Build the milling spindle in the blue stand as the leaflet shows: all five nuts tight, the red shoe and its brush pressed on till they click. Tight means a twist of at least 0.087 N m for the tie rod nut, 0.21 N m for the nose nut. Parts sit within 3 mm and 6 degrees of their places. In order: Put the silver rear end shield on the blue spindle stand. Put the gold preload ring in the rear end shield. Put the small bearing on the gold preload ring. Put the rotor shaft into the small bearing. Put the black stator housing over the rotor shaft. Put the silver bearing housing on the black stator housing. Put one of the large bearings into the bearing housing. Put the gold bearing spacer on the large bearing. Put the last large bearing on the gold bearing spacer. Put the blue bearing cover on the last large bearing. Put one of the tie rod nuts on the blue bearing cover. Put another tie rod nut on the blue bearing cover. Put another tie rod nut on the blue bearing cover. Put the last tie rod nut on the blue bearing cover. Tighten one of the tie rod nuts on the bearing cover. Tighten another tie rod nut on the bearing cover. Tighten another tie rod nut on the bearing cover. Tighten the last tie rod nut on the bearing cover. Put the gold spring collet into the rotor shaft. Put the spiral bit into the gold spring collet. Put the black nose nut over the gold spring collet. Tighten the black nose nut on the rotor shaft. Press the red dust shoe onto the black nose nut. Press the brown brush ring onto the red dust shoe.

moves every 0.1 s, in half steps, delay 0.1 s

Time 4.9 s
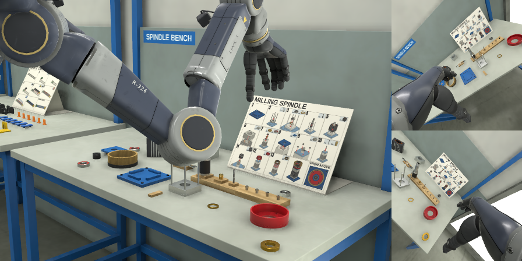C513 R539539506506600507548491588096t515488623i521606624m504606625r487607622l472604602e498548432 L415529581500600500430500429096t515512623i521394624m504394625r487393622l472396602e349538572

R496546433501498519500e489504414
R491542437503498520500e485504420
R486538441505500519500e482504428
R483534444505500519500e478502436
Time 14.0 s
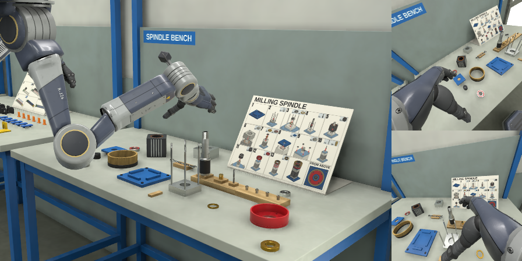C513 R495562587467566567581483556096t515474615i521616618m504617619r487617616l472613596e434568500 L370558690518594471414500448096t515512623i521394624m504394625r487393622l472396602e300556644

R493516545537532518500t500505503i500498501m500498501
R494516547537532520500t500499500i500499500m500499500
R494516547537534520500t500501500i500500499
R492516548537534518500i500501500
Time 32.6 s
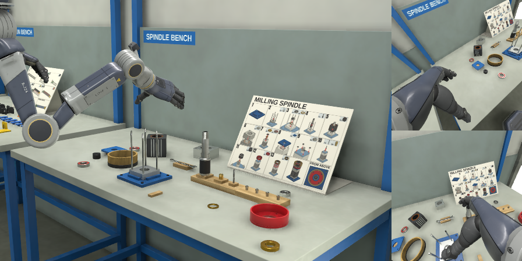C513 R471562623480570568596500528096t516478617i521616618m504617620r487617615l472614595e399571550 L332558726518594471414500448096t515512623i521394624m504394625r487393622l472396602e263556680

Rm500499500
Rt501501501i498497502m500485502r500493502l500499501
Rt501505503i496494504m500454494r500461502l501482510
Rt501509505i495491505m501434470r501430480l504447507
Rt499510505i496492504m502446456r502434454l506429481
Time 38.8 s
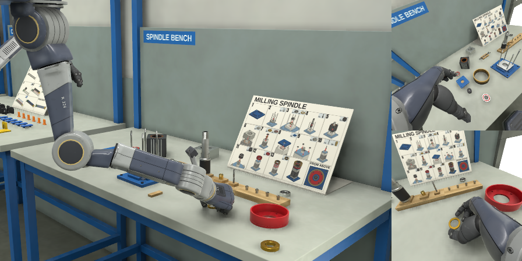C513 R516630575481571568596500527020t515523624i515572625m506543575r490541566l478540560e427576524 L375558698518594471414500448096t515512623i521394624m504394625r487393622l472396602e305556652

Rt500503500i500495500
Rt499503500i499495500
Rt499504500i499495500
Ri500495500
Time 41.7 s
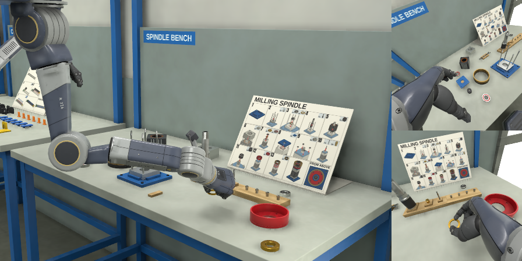C513 R516619575481571568596500527009t515529624i516562625m506545564r490543557l478541552e425577524 L375558698518594471414500448096t515512623i521394624m504394625r487393622l472396602e305556652

hold
Re504498483
R499498498e506494470
Re507492467
Re507492467
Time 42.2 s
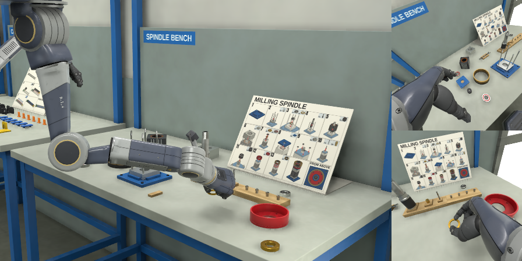C513 R517619575481571568596500527009t515529624i516562625m506545564r490543557l478541552e426576519 L375558698518594471414500448096t515512623i521394624m504394625r487393622l472396602e305556652

Re510492464
Re511488462
Re513486461
Re515482460
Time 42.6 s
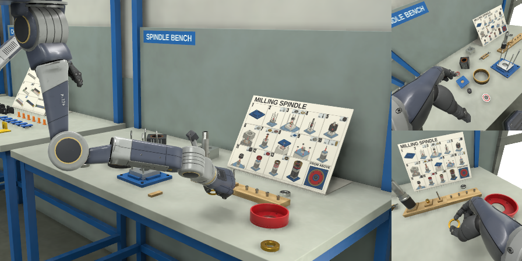C513 R517619575481571568596500527009t515529624i516562625m506545564r490543557l478541552e428574511 L375558698518594471414500448096t515512623i521394624m504394625r487393622l472396602e305556652

Re519480459
R499498498e521476458
Re522474457
Re527472458
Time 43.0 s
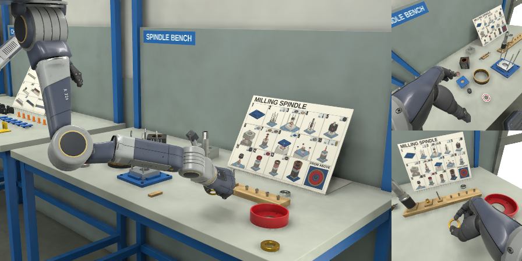C513 R517619575481571568596500527009t515529624i516562625m506545564r490543557l478541552e432569502 L375558698518594471414500448096t515512623i521394624m504394625r487393622l472396602e305556652

Re528468462
Re530466465
Re531466469
Re522476479
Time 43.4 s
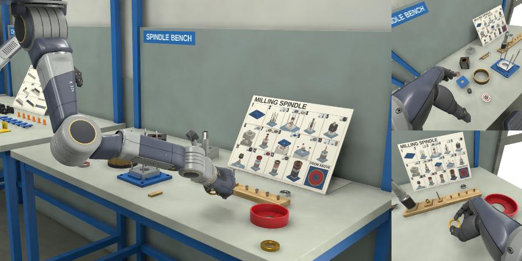C513 R517619575481571568596500527009t515529624i516562625m506545564r490543557l478541552e436563495 L375558698518594471414500448096t515512623i521394624m504394625r487393622l472396602e305556652

hold
hold
R480488516
R464474535500498500500
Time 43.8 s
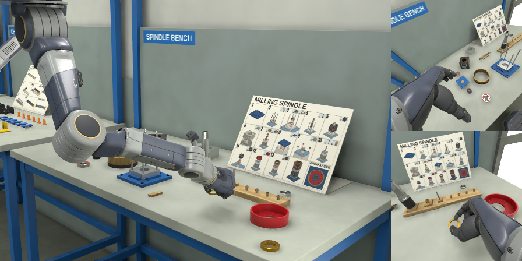C513 R516619575481571568596500527009t515529624i516562625m506545564r490543557l478541552e439560492 L375558698518594471414500448096t515512623i521394624m504394625r487393622l472396602e305556652

R451462551e515470473
R441456558500498500500t501507499i501494499
R434454563
R435454565503496501500t501509498i501491498r500500499
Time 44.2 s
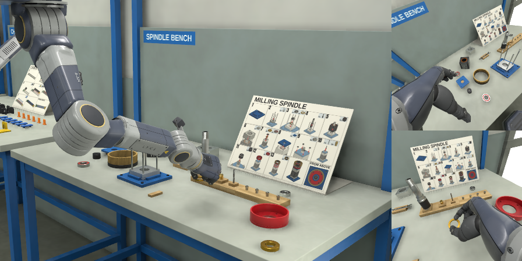C513 R505611587480571567596500529009t515530624i516562625m506545564r490543557l478541552e442554487 L375558698518594471414500448096t515512623i521394624m504394625r487393622l472396602e305556652

R435454567t501510497i501490497m500500499
R433452568500498500500t501509497l500500499
R433450568t501507498i501493498
R435452565500498500500t501506499i501494498
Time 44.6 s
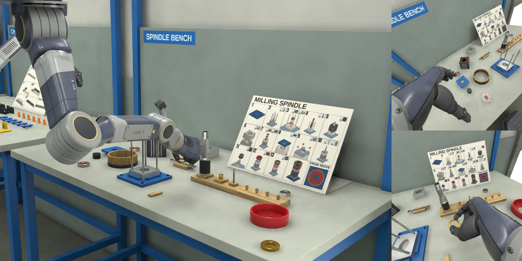C513 R491601602478571567595500531008t515530624i516562625m506545563r490543557l478541551e436561491 L375558698518594471414500448096t515512623i521394624m504394625r487393622l472396602e305556652

R435452565t501505499l501500500
R435452567500498500500m500500501
R433452568500498500500l501500501
R432452568500496500500
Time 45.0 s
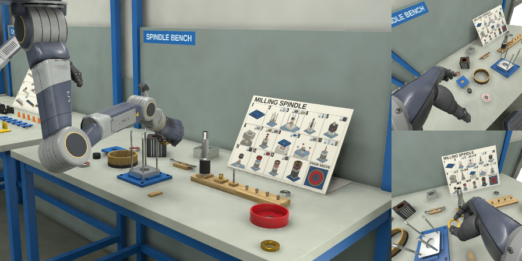C513 R475589619477571567595500532009t515530624i516561625m506545564r490543557l479541551e426573508 L375558698518594471414500448096t515512623i521394624m504394625r487393622l472396602e305556652

R433452566r500500501l500500501e489522568
R436456562500498500500e511512558
R447480552e517504539
R460512536502498499500t500507498
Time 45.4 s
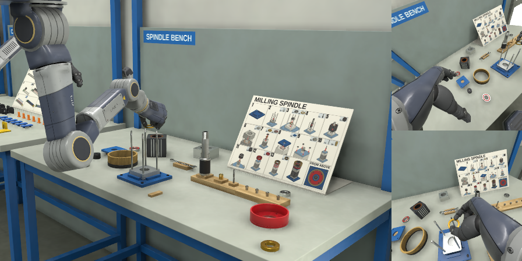C513 R461581633476571566594500533009t515530624i516561625m506545564r490543558l478541552e427576520 L375558699518594471414500448096t515512623i521394624m504394625r487393622l472396602e305556652

R477538519i501493498r500500499l500500499
R489552506t500506498i500495498
R497560499l501500500e476504494
R499562496e489500489
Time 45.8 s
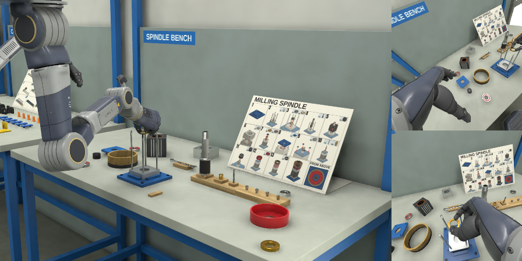C513 R458591636476570567594500534009t515530624i515562625m506545564r490543557l478541551e420577521 L375558698518594471414500448096t515512623i521394624m504394625r487393622l472396602e305556652

R500562496e496498489
R500562496e507496489
R500562496e511496489
R500560496e503498497
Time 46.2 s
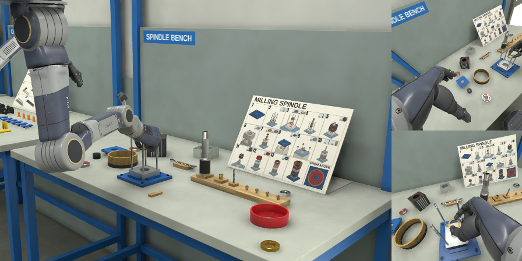C513 R458605636476570567594500534009t515530624i515562625m507545564r490543557l479541552e421577518 L375558698518594471414500448096t515512623i521394624m504394625r487393622l472396602e305556652

R499558498e495502504
R498556501
R499546509
R500534517
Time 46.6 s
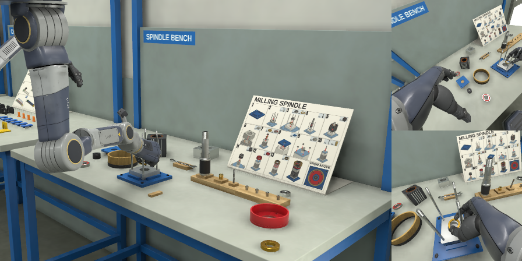C513 R459617637476570567594500534009t515530624i515562625m507545564r490543557l479541552e419577520 L375558698518594471414500448096t515512623i521394624m504394625r487393622l472396602e305556652

R497520514t501507498i501493498
R497508503t501506499i501494499
hold
hold
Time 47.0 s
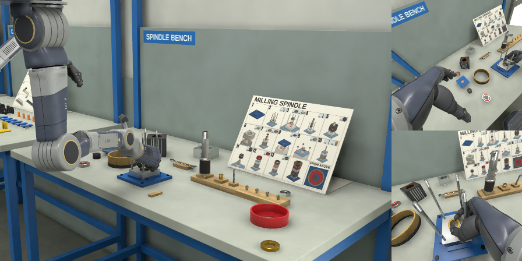C513 R458620639476570567594500534009t515530624i516562625m506545564r490543557l479541552e417578523 L375558699518594471414500448096t515512623i521394624m504394625r487393622l472396602e305556652

hold
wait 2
R500498496
hold
hold
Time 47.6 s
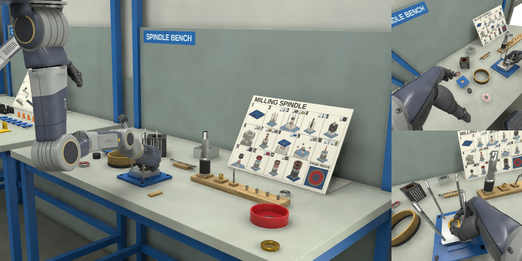C513 R458620639476570567594500534008t515530624i516562625m507545564r490543557l479541552e417578523 L375558698518594471414500448096t515512623i521394624m504394625r487393622l472396602e305556652

R500500496
R500500496498500501500
hold
R498500494500504500500
R497500493500508500500
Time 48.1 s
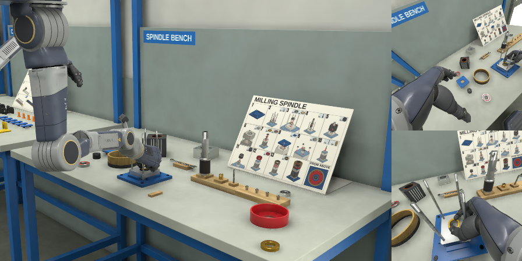C513 R459620639476571566594500533008t515530624i516562625m507545564r490543557l479541552e415578523 L375558698518594471414500448096t515512623i521394624m504394625r487393622l472396602e305556652

R498498494
hold
hold
hold
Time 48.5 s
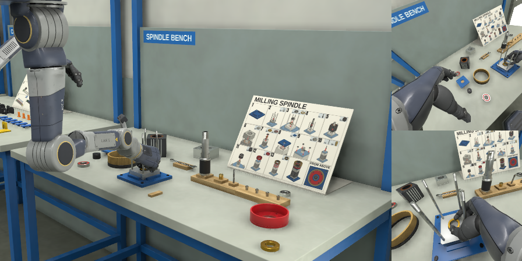C513 R458621638478571567595500530008t515530624i516562625m506545564r490543557l479541552e413579524 L375558699518594471414500448096t515512623i521394624m504394625r487393622l472396602e305556652

R499498498
hold
R497504499
R499506496
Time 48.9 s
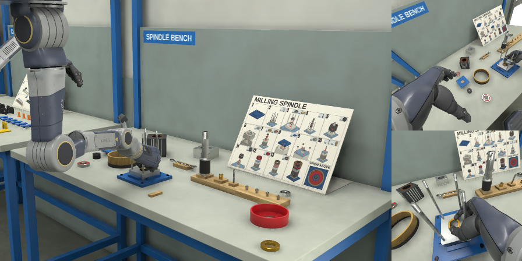C513 R458621639478571567595500530008t515530624i516562625m506545564r490543557l479541552e413579524 L375558698518594471414500448096t515512623i521394624m504394625r487393622l472396602e305556652

R499504496
hold
hold
hold
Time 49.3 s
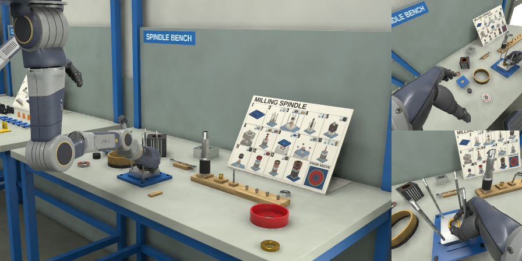C513 R458622639478571567595500531008t515530624i516562625m507545564r490543557l479541552e413579524 L375558698518594471414500448096t515512623i521394624m504394625r487393622l472396602e305556652

Rt500504499i500496499m500500501r500500501l500500501
Rt500500499i500500499m500500502r500499502l500500503
Rt500496500i500506500m500499507r500498506l500499503
Rt500494500i500507500m500499505r500499504l501498506
hold
Ri499504500m500500502r500500502
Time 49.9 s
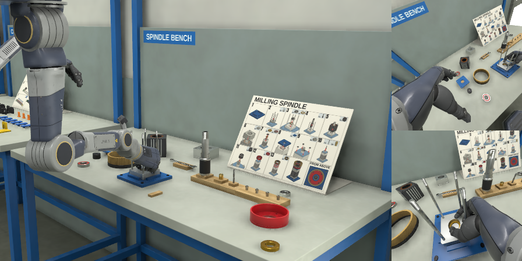C513 R458622639478571567595500531014t515526624i516566625m507543570r490541562l479540557e413579524 L375558698518594471414500448096t515512623i521394624m504394625r487393622l472396602e305556652

Rm500500502r500500502l500500502
Ri499504501m500500502r500500502
Rm500500502r500500502
Rm500500502
Ri499504500m500500502
R503494490502500499500i500504500r500499501
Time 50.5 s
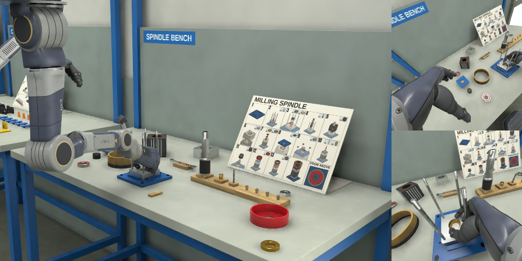C513 R458621639478571567595500530017t515524624i515568626m507543573r490541565l479539559e412579524 L375558698518594471414500448096t515512623i521394624m504394625r487393622l472396602e305556652

R502488478m499500502
R501472474
R498448484i499500500
R497426493i500498500
